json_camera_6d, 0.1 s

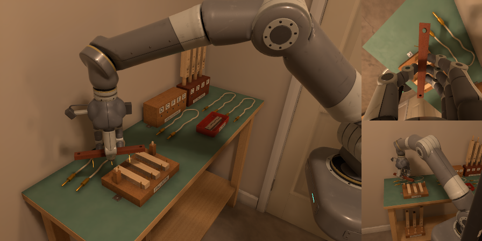R -205 87 791, -7 84 53, -28 -53 80, 14, tips 0 -19 175, 30 18 178, 0 18 178, -30 18 178. Camera 626, 5 -87 -50
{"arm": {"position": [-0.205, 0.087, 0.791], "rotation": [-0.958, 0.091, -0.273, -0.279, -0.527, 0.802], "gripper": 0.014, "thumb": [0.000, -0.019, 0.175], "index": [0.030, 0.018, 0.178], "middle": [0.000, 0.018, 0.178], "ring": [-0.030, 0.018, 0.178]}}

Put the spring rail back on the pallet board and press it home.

{"arm": {"position": [-0.175, 0.071, 0.820], "rotation": [-0.804, 0.260, -0.535, -0.590, -0.466, 0.659], "gripper": 0.000, "thumb": [0.000, 0.009, 0.160], "index": [0.030, 0.002, 0.172], "middle": [0.000, 0.002, 0.172], "ring": [-0.030, 0.002, 0.172]}}
